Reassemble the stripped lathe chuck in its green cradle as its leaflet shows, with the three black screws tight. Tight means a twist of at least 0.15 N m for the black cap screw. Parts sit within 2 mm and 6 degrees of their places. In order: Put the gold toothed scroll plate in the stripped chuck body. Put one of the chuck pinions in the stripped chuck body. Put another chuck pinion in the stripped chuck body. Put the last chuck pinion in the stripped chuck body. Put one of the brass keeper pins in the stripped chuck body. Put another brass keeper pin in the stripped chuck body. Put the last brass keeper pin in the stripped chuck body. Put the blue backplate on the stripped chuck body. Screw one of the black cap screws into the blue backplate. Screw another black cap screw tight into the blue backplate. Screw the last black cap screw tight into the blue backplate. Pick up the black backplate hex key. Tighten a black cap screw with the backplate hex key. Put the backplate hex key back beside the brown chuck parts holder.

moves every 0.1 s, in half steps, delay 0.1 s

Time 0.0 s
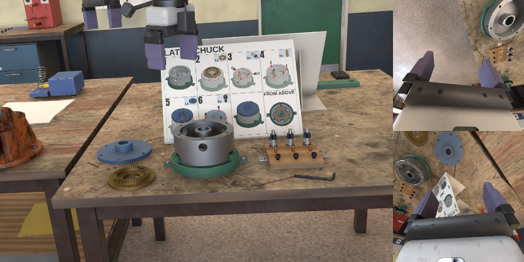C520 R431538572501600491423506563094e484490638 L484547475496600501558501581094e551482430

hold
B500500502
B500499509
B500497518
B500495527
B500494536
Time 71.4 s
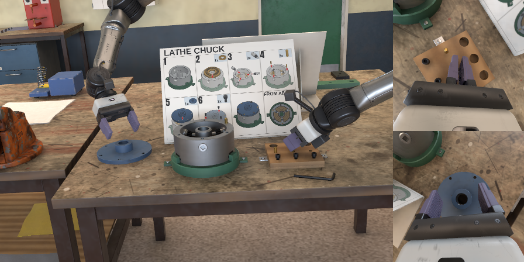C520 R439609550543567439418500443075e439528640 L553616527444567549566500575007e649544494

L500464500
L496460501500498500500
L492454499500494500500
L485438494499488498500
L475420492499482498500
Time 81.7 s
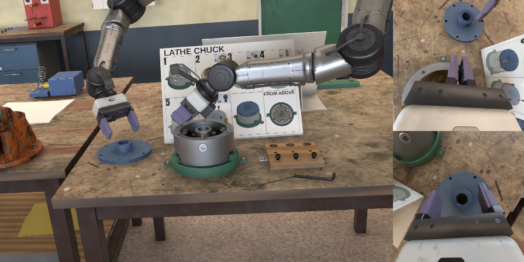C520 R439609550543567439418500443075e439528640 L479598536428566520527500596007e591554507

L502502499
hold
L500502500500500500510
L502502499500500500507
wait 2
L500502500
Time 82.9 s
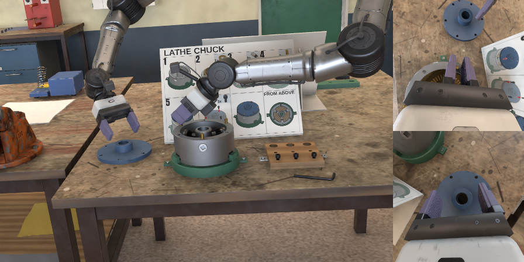C520 R440611551547567443423500437075e438528638 L480595536429568520530503595017e590553506

R503524500500464500500 L577462480473536486500
R506526500500464500500 L603478473471540485500
R504526502500464500460 L613494473471542485500e558436433
R501522502500466500460 L617502472473542483500
R501518502500470500460 L619504470475542482500
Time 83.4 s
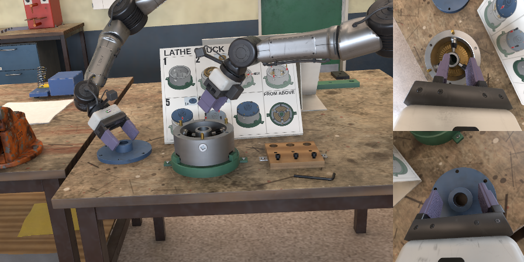C520 R440617551564567461448500414075e441535626 L504589530446581522562521576036e601538489

R501512502501482502460 L619504470475544482500
R500504503501494502460 L620504469475544482500
R498500501500500500460 L620504469473542483500e564440467
R500500503500500500460 L620504469473542483500
R498500501500500500490 L618504469475544482500
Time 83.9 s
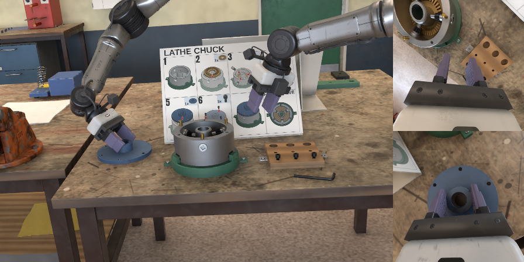C520 R440619551568567469458500409048e442537620 L536590521467593516589525539036e618523478

R498500501500500500490 L616508470475544482500
R500500500500500500490 L609530471476548481500
L593556474476552478500e519484497
L558580485482548479500e479506500
L526590494488542479500
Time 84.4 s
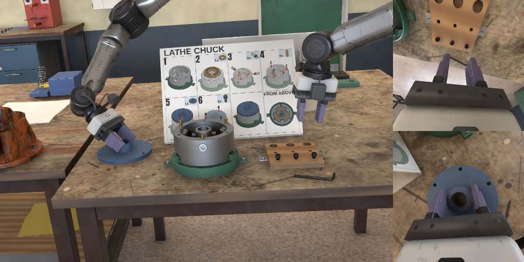C520 R440619551568567469458500409048e442537620 L564598513489599504599512491036e632513475

L507574499493532485500
L502548499497520490500
L502524499498508494500
L500508500499502498500
hold
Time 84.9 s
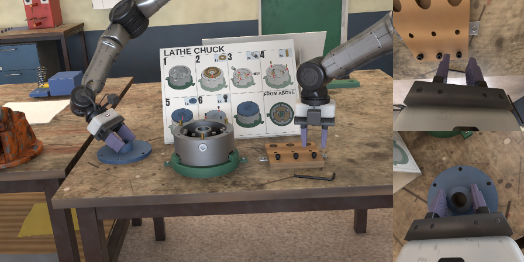C520 R440619551568567469458500409048e442537620 L566613512499600500595501470036e622519476

hold
R500488503
R500478503
R499464498
R489450493
R486424496
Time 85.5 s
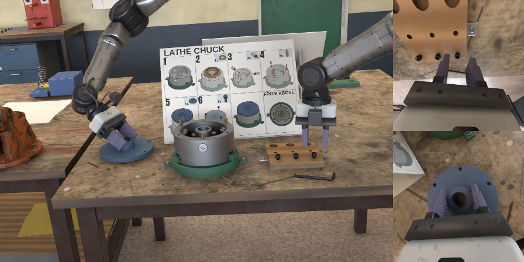C520 R442617552568567469458501409048e441536622 L567613513499600500595500470036e622519476

R490406498 L497500500
R492400499
R495400497
R500402494
R512406490e484454521
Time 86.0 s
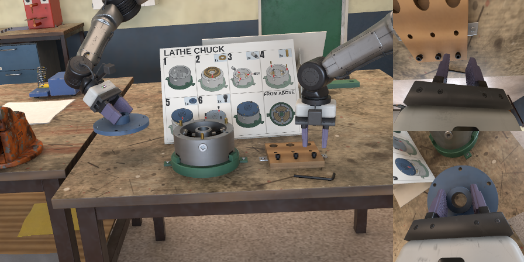C520 R441596551567567469458500409048e435523631 L567613513499600500595501470036e622519476

R537426482e489466512
R561450470e494484500
R575476465e498500488
R578488463e500508479
R577492464e502514475
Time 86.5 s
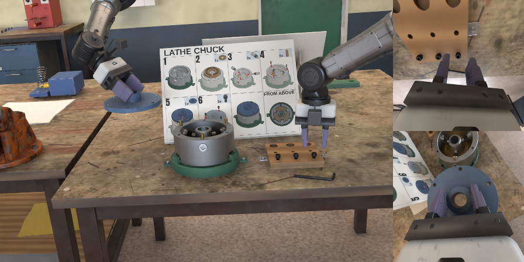C520 R454581545567567469458500409048e433517634 L567613513499600500595501470036e622519476

R576490462e503514469
R578492463e503514466
R578492463e505516462
R578494463e506518458
R577496464e508518454
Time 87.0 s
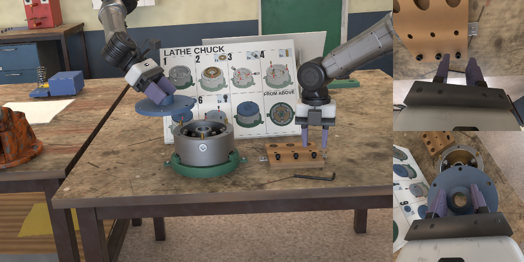C520 R477582535567567469458500409048e434521625 L567613513499600500595501470036e622519476

R575506465e513522450
R569514468e516526450
R555518475e515522459
R536514483
R514504491
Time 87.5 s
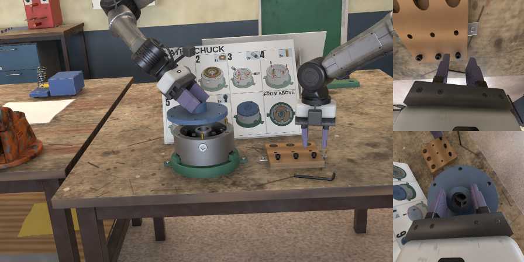C520 R497586526568567469458500409048e438528612 L567613513499600500595500470036e622519476

hold
R494492500
hold
hold
hold
R495490497
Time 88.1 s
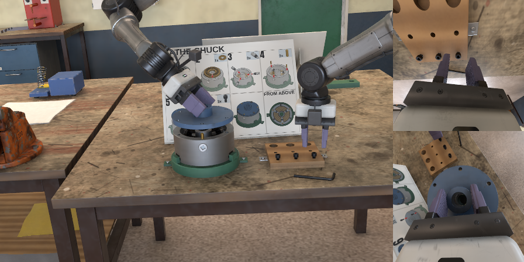C520 R500588525567567469458500409048e439529610 L567613513499600500595501470036e622519476

hold
hold
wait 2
R496496498
R496500498500502500500
R496502498
